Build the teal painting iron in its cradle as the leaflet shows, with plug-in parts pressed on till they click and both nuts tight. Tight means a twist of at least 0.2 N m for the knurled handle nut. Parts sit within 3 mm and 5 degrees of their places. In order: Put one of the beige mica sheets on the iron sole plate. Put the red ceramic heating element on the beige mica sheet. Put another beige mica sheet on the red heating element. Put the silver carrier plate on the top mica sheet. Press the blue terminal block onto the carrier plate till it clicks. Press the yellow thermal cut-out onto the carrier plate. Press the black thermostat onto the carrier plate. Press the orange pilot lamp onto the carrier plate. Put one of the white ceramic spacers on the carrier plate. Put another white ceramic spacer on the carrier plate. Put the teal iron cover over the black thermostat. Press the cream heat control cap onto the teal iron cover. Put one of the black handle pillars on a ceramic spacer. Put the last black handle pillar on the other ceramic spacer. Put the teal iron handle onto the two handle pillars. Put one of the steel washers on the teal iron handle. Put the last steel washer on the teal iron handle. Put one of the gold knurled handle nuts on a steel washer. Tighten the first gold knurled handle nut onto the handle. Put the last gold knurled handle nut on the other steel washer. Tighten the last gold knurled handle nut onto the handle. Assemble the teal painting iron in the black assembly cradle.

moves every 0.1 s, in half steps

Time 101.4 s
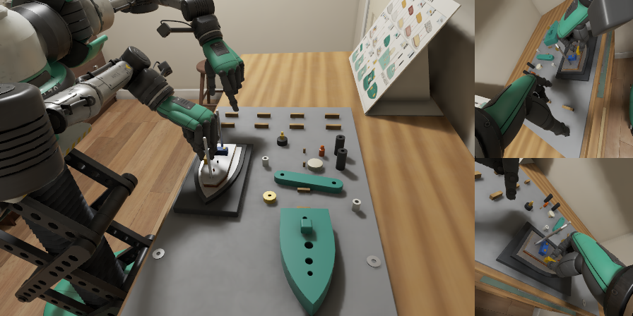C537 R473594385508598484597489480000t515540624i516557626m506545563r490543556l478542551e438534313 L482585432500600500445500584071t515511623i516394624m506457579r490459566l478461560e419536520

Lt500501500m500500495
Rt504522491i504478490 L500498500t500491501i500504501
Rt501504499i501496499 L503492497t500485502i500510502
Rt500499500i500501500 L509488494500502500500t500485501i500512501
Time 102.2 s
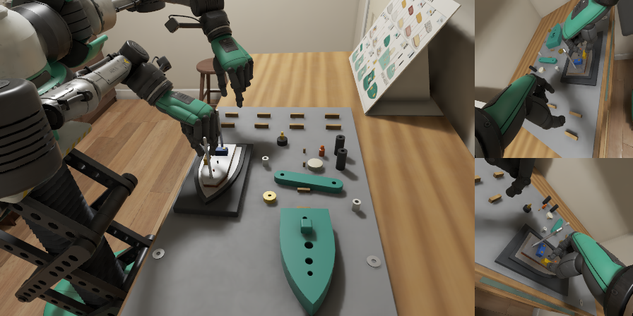C537 R473590385508598484597489480001t515536624i516560626m506545563r490543556l478542551e438533313 L488582427498600499447500585035t515487625i515418625m506456575r490459566l478461560e426535517

R499416494502494501500i499504499m500498504r500497503l500499503 L540498472499504502500t500489500i500512500
R498404482503484503500t500496500i499502500m500499507r500498506l501497504e474456459 L542498471498504500500t500491500i500512500
R493410456505472505500r500499504l501499505e449462424 L542500471498504500500t500492500i500510500
R489428429507464504500r500500503 L542502471498506500500t500499499i500503499
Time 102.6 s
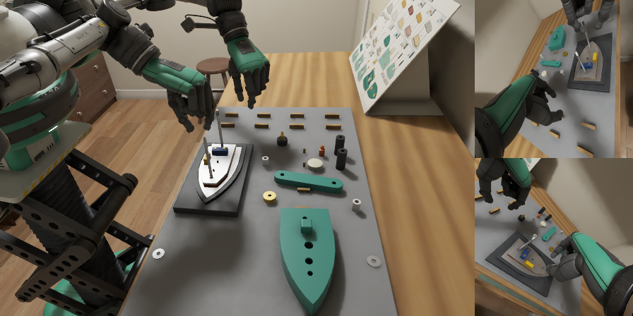C537 R473572379508599488599491494007t515531624i515563625m507543570r490540562l479539556e432525304 L497582422497600498450500587016t515476625i515431625m506457574r490459566l478461560e435533511

R486450407507462504500m500500502r500500502l500500503 L542504469t500500499i500501500
R483472397508460506500m500500502r500500502 L540506470500504502500t500497500i500502500
R482490393506460507500m500500502r500500502l500500502 L542508471500504502500t500496500i500504500m500500499r500500499l500500499
R484502393506460507500m500500502r500500502 L540508472498504500500t501492499i501508498m500500497r500500497l501499498
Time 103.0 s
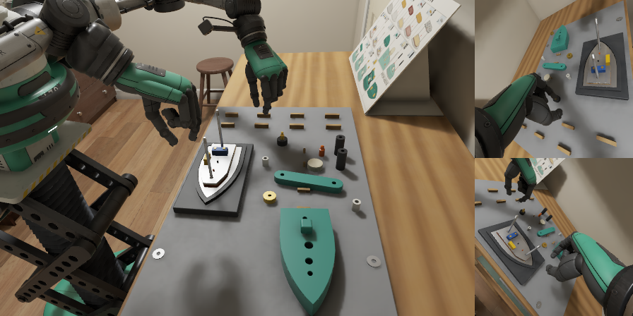C537 R469567358507600494597495522007t515531624i515563625m507543572r490540564l478539559e408529280 L506584415495600498453499588013t515473624i515434625m506457574r490459566l478461559e443533503

R485516395506462507500m500500502r500500502e362528439 L539510474498504500500t500498500i500501500m500500501r500501500l501500500e531500466
R486530399506462509500m500500502e373524459 L536510477498504500500t500498500i500501500m500500501r500500501e529500466
R487544404504462507500 L532512480498504500500t500502501i499497501l500500501e523502470
R489556420504462507500 L527514483t500499500i500501500
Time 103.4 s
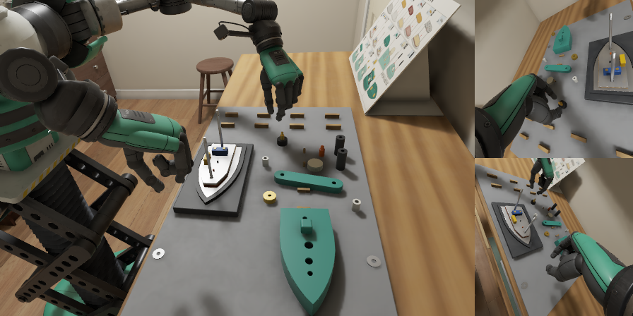C537 R466574337502600499588498547007t515531624i515563625m507543574r490540566l478540559e383534271 L513586411494600497456500590011t515471624i515435625m506457574r490460566l479461559e449534496

R493564446501468506500 L521518487500502500500t500501500i500499500
R497560470501476506500 L516518490500502500500
R499546486501484504500 L509516496
R499530496 L504514499
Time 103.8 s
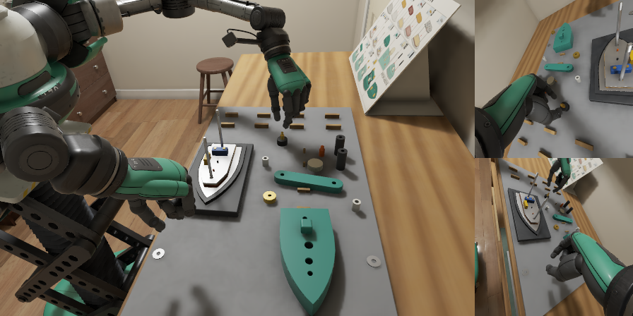C537 R465585331499600501580501561007t515531624i515563625m507543574r490540566l478540559e377537270 L516590409494600497457500590011t515472624i516434625m506457574r490460566l479461559e452535492

L498512500
L498506500
hold
L500500500
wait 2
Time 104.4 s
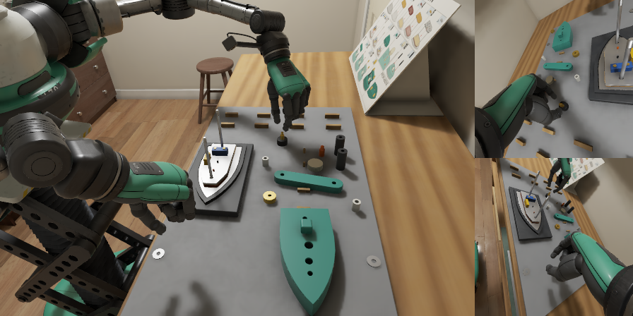C537 R465586332499600501580501561007t515531624i515563625m507543574r490540566l478540559e377537270 L516591409494600497457500590011t515472624i516434625m506457574r490460566l479461559e452536492

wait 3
L501510498
L501520496
L501524494
L501524496
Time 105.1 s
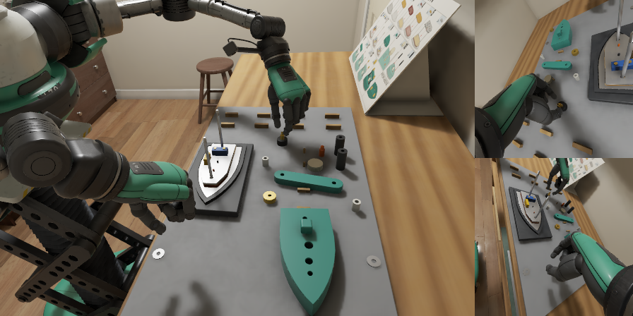C537 R465586332499600501580501561007t515531624i515563625m507543574r490540566l478540559e377537270 L516594408494600497457500590011t515472624i516434625m506457574r490460566l479461559e453538491

L500520500
L500516502
hold
L500504500
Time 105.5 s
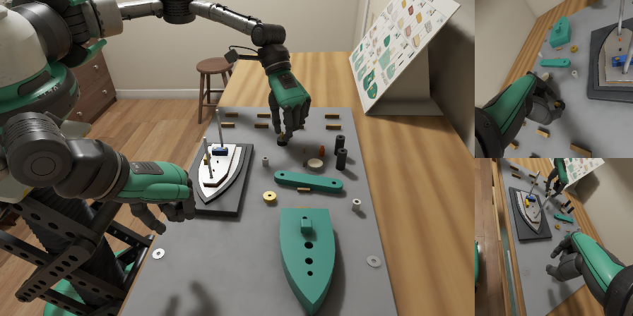C537 R465586332499600501580501561007t515531624i515563625m507543574r490540566l478540559e377537270 L516598408494600497457500590011t515472624i516434625m506457574r490460566l479461559e453539491

L500500500500502500500
hold
hold
Lt500498500i499501500
Lt500495500i500503500
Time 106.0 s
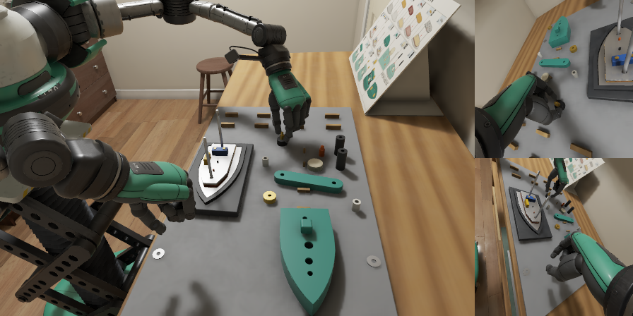C537 R465586332499600501580501561007t515531624i515563625m507543574r490540566l478540559e377537270 L516598408494600497458500591010t515471624i515434625m506457574r490460566l479461559e453539491

hold
Lt500496500i500504500
Lt500496500i500503500
Li500503500
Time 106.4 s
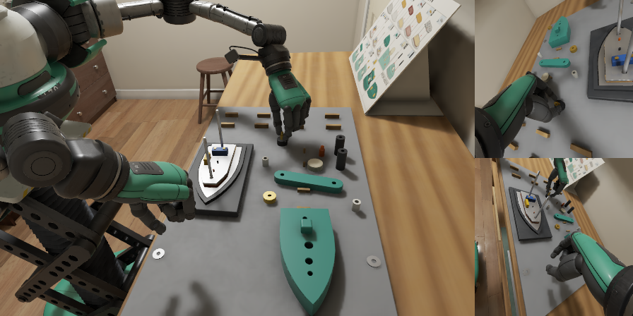C537 R465586332499600501580501561007t515531624i515563625m507543574r490540566l478540559e377537270 L516598408494600497458500591003t515466624i516438625m506457574r490460566l479461559e453539491

Lt500496500i500504500
Lt500496500i500504500
Lt500496500i501504500
Lt500499500i500501500
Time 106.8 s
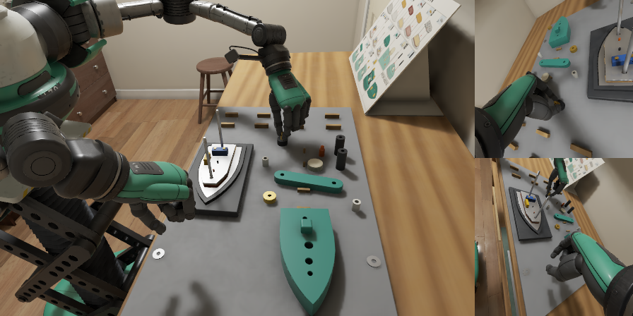C537 R465586332499600501580501561007t515531624i515563625m507543574r490540566l478540559e377537270 L516598408494600497458500591000t515463625i516441626m506457574r490460566l479461559e453539491

Lt500496498i500504498m500500498r500500498l500500499
Li500504498m500500497r500500497l500500497
L498496500t501494498i501506498m500500497
L498482499i501505499m500500497r500500497
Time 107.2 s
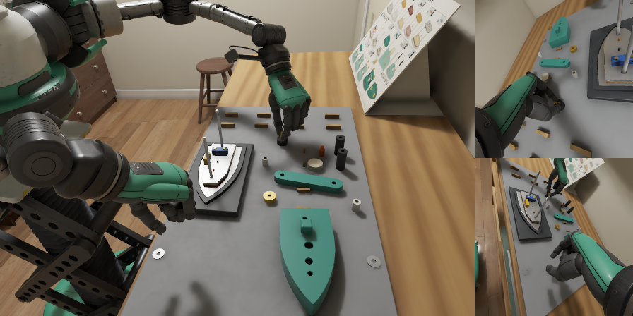C537 R465586332499600501580501561007t515531624i515563625m507543574r490540566l478540559e377537270 L516598408494600497458500591000t515463624i516442625m506456571r490460563l478461557e453539491

L495464497m500500497r500500497l501499498
L480446486m500500497e497474505
L460438473500502500500e497468505
L443436458500504500500m500500498r500499499l500500499e495468505
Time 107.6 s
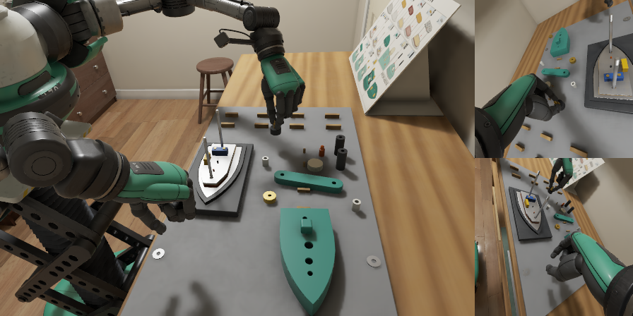C537 R465586332499600501580501561007t515531624i515563625m507543574r490540566l478540559e377537270 L511586404494600497458500591000t515463624i516442625m506456568r490460561l479460555e452535492

L433440453500506502500e498472500
L426444450500506502500e498468499
L423454447500506502500
L421460445
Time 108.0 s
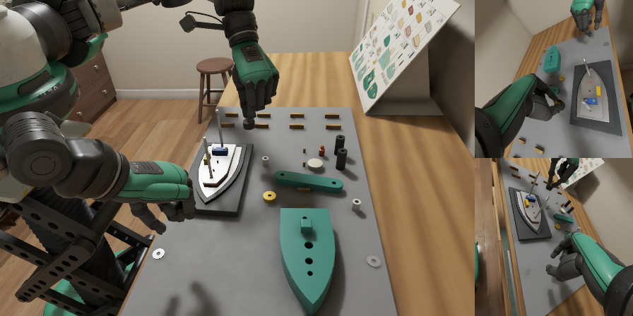C537 R465586332499600501580501561007t515531624i515563625m507543574r490540566l478540559e377537270 L495576393494600498462500592000t515463624i516442625m506456567r490459560l479460554e452528492

L418474444500504500500
L426500448500506500500
L436530456
R500500500 L461554475
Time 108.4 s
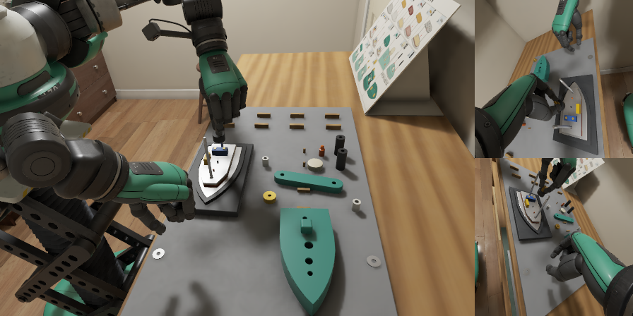C537 R465586332499600501580501561007t515531624i515563625m507543574r490540566l478540559e377537270 L481578383494600498465499593000t515463624i516442625m506456567r490459560l479460554e453526488

L485560489499502502500e505516497
L498550499
L500534502
L499516502
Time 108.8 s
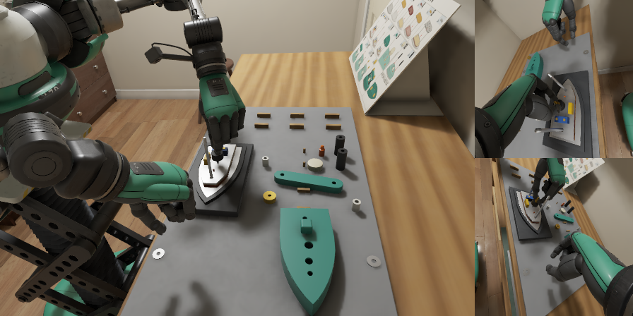C537 R465586332499600501580501561007t515531624i515563625m507543574r490540566l478540559e377537270 L480587383493600498465500594000t515463624i516442625m506456567r490459560l479460554e454530488

L498506500
L500500500
hold
hold
hold
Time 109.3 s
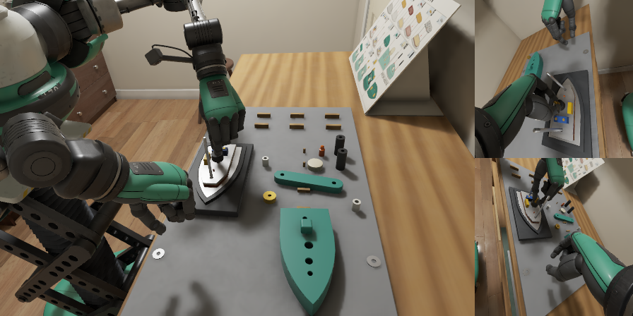C537 R465586332499600501580501561007t515531624i515563625m507543574r490540566l478540559e377537270 L480588383493600498465500594000t515463624i516442625m506456567r490459560l479460554e454530488

hold
L499500502493500496500
L497500505488502493500
hold
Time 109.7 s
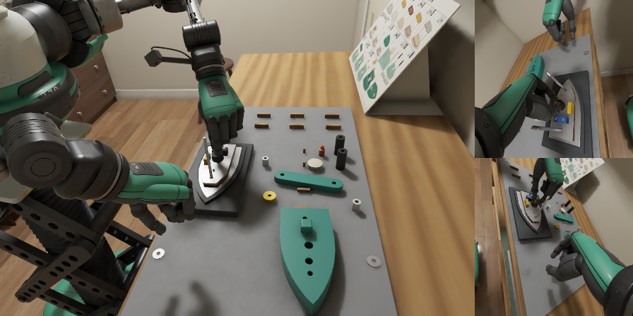C537 R465586332499600501580501561007t515531624i515563625m507543574r490540566l478540559e377537270 L480588383496600493466506594000t515463624i516442625m506456567r490459560l479460554e453531490

L499498502496500499500
hold
hold
hold
hold
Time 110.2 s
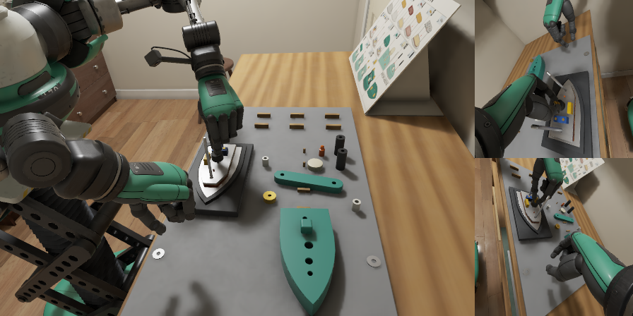C537 R465586332499600501580501561007t515531624i515563625m507543574r490540566l478540559e377537270 L480588383496600492466506594000t515463624i516442625m506456567r490459560l479460554e453531491

L498504500
L498508499498500500500
L498508499
L500506500
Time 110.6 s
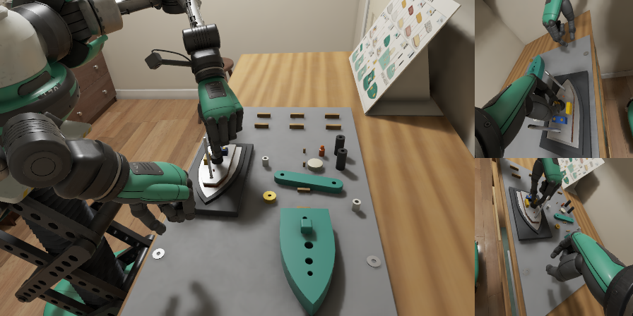C537 R465586332499600501580501561007t515531624i515563625m507543574r490540566l478540559e377537270 L480589383496599491466507594000t515463624i516442625m506456567r490459560l479460554e453532491

hold
L500502500
hold
hold
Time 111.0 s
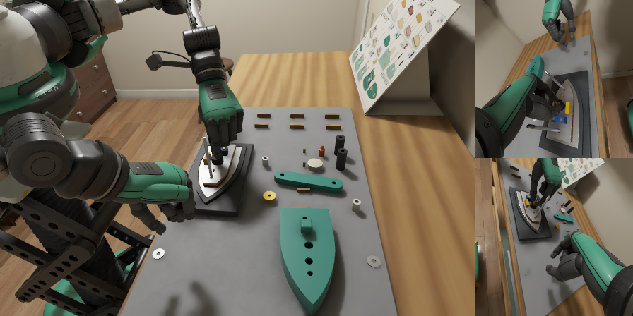C537 R465586332499600501580501561007t515531624i515563625m507543574r490540566l478540559e377537270 L480589383496599491466507594000t515463624i516442625m506456567r490459560l479460554e453532491

hold
L498502500t502491497i501509497r500500499l500499499
L498506500t502488497i501511497m500499498r500499498l500499498
L499510502m500500497r500499497
L500510502i502511496m500500497l500499498
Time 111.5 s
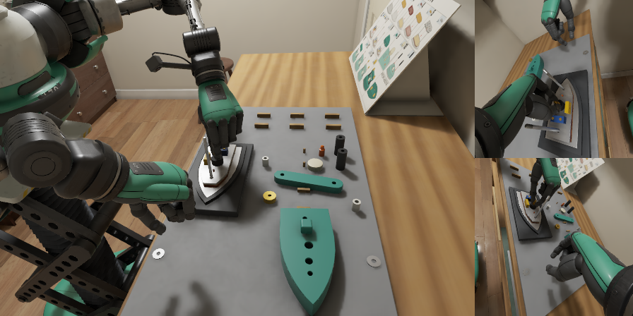C537 R465586332499600501580501561007t515531624i515563625m507543574r490540566l478540559e377537270 L480590383496599491466507594000t516462624i516442626m506456566r490458558l478459553e453533491

L500512500m500499497r500499498
L500514500t502489496m500499498
hold
hold
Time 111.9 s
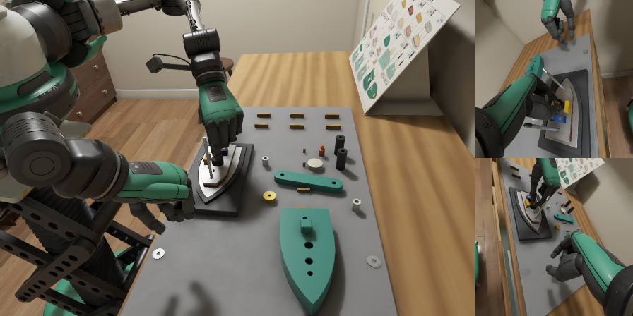C537 R465586332499600501580500561007t515531624i515563625m507543574r490540566l478540559e377537270 L480591383496599490466508594000t516462624i516442625m506455563r490457557l478458552e453533491

L498506500
L498500500
L500496500
L500492500
L500492500
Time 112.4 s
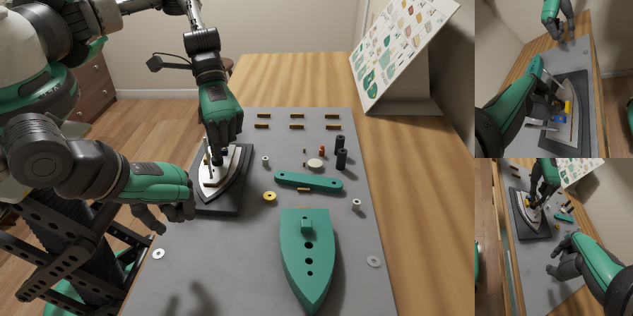C537 R465586332499600501580501561007t515531624i515563625m507543574r490540566l478540559e377537270 L480590383495599491466507594000t516462624i516442625m506455563r490457557l478458552e453533491

hold
hold
hold
hold
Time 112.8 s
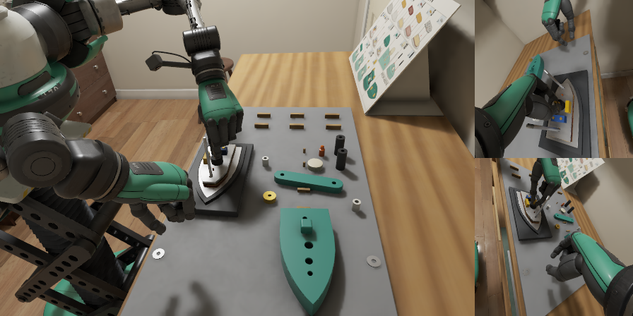C537 R465586332499600501580501561007t515531624i515563625m507543574r490540566l478540559e377537270 L480590383496599491466507594000t516462624i516442625m506455563r490457557l478458552e453533491

L498502500
L498504500
L500504500
hold
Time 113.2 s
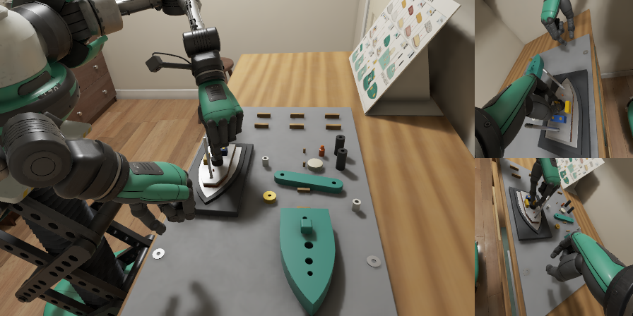C537 R465586332499600501580501561007t515531624i515563625m507543574r490540566l478540559e377537270 L480590383496599491466507594000t516462624i516442625m506455563r490457557l478458552e453533491

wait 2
Lt500494498i501506498
Lt500501500i500501500
Li500499500
Lt500501500i500498500
Lt500502500i500498500
Lt500503500i499497500
Lt500506500i499495500m500502503r500501502l500501501
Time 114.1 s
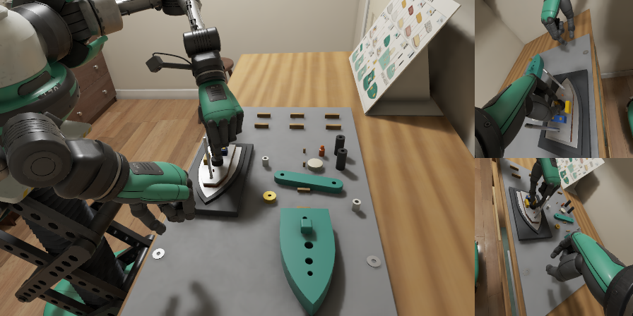C537 R465586332499600501580501561007t515531624i515563625m507543574r490540566l478540559e377537270 L480590383496599491466507594003t516465624i516439625m506455563r490457557l478458552e453533491

Li499496500m500501504r500503504l501502505
Lt499504500m500501508r500502506l500501503
Lm500499505r500501504
Lm500500503l501502503
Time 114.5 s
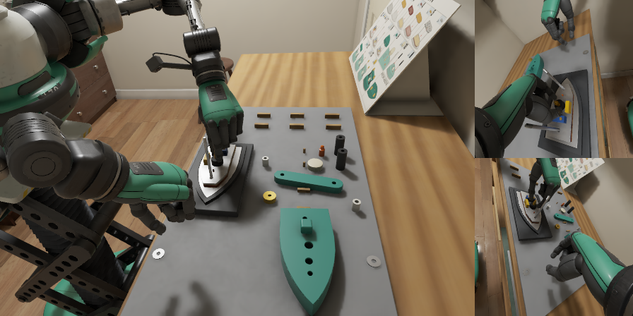C537 R465586332499600501580501561007t515531624i515563625m507543574r490540566l478540559e377537270 L480590383496599491466507594010t515470624i515435626m507456570r490460562l478460555e453533491

Lm500500502r500500502l501502503
L498488500m500500502l501501503
L498468500m500500502r500500502e497480503
L504442501500498500500m500500502r500500502l500500501
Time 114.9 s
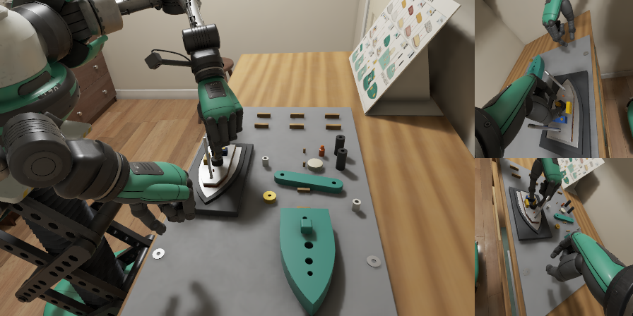C537 R465586332499600501580501561007t515531624i515563625m507543574r490540566l478540559e377537270 L480588383496599491466507594010t515471624i515435626m507456572r490460564l479461558e452532491

L511418502500498502500m500500502l500500501
L531418507502498501500
L562436512502498501500
R500500500 L589466518503496503500
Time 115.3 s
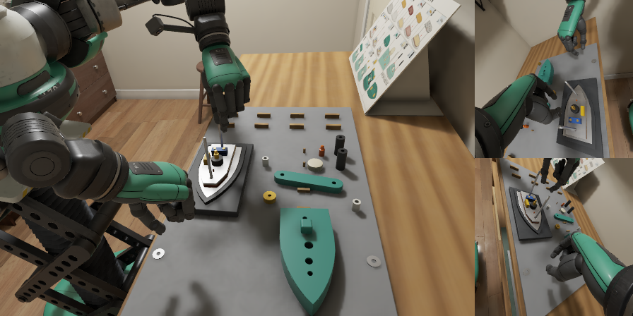C537 R465586332499600501580500561007t515531624i515563625m507543574r490540566l478540559e377537270 L484574384495600491464506593010t515471624i515435626m507456573r490460565l479461559e452527490

L603492518503496503500e516504473
L606512520502496501500e519510469
L602524521502496501500e522518464
L599530519502496501500e521522460
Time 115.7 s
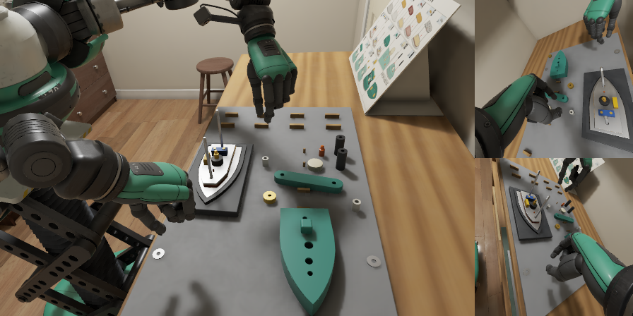C537 R465586332499600501580501561007t515531624i515563625m507543574r490540566l478540559e377538270 L508573389493599493462504592010t515471624i515435626m507456574r490460566l479461559e456529484

L599536519502496501500e523522451
L595542518502496501500
L589552518502496501500
L578552516502496500500
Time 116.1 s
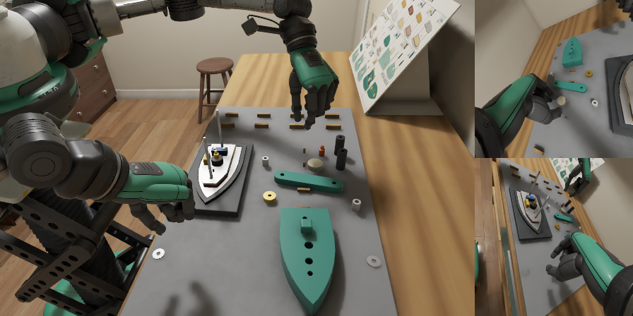C537 R465586332499600501580501561007t515531624i515563625m507543574r490540566l478540559e377537270 L527582393490599494459501591010t515471624i515435626m507456574r490460566l479461559e461535473

L561552512504496499500
L539544507
L517534504
L505522503500498498500
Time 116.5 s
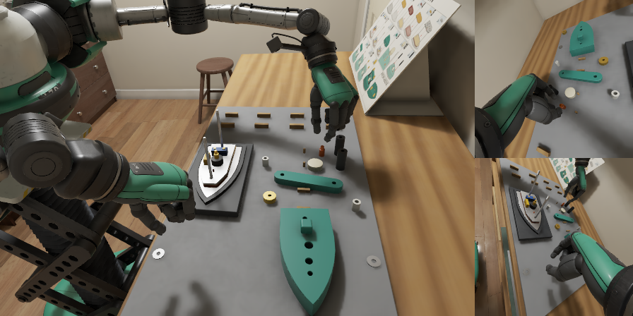C537 R465586332499600501580501561007t515531624i515563625m507543574r490540566l478540559e377537270 L536591395490599496458500591010t515471624i515435626m507456574r490460566l479461559e463540464

L500510500
hold
hold
hold
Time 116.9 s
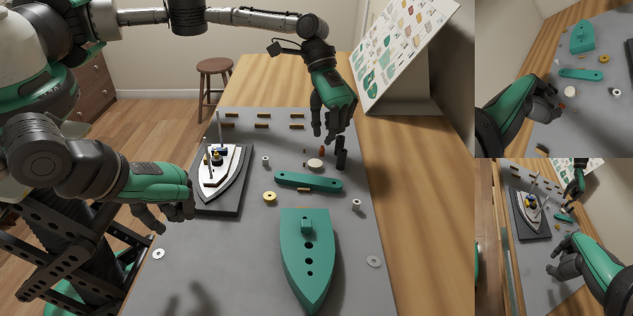C537 R465586332499600501580501561007t515531624i515563625m507543574r490540566l478540559e377537270 L536592394490599495457500590010t515471624i515435626m507456574r490460566l479461559e463541464

hold
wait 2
L501508498
L501516496
L501520494
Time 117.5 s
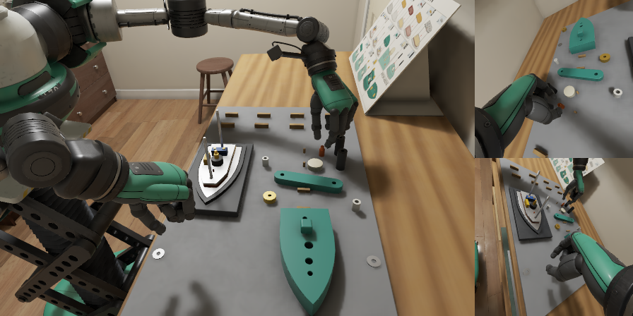C537 R465586332499600501580501561007t515531624i515563625m507543574r490540566l478540559e377537270 L537594394490599495457500590010t515471624i515435626m507456574r490460566l479461559e463542464

L501520496
L500518498
L498512500
hold
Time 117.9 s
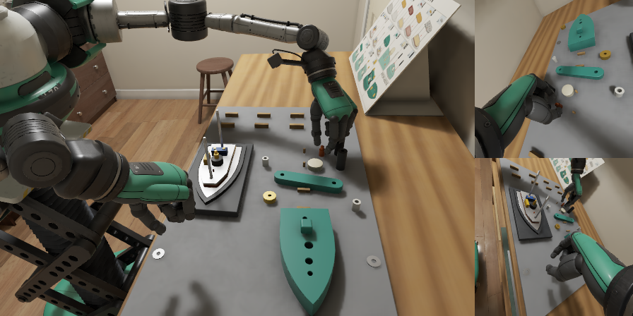C537 R465586332499600501580501561007t515531624i515563625m507543574r490540566l478540559e377537270 L537598393490599495457500590010t515471624i515435626m507456574r490460566l479461559e463544463

L500502502
hold
hold
Lt500497500i500503500
Lt500495500i501505500
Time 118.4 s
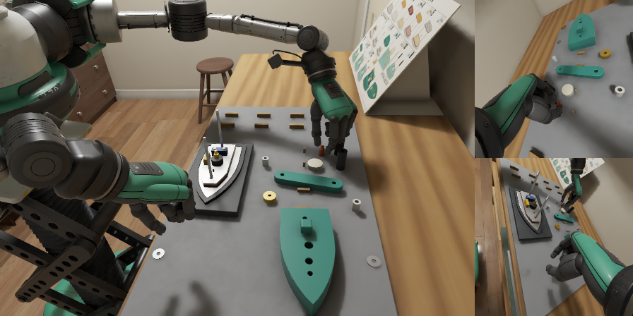C537 R465586332499600501580501561007t515531624i515563625m507543574r490540566l478540559e377537270 L537598394490599495457500590008t515470624i515436626m507456574r490460566l479461559e463544463

Li501506500
Lt500495500i501506500
Lt500496500i500505500
Lt500496500i500506500
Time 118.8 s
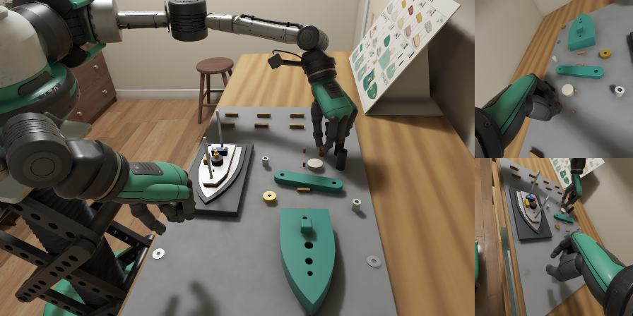C537 R465586332499600501580501561007t515531624i515563625m507543574r490540566l478540559e377537270 L537598394490599495457500590000t515464625i516443626m507456574r490460566l479461559e463544463

Lt500495500i501506500
Lt500497499i501504499
L498496500t500495498i501504498m500500498r500500498l500499498
L498482500i500504498m500500497r500500497e501482504
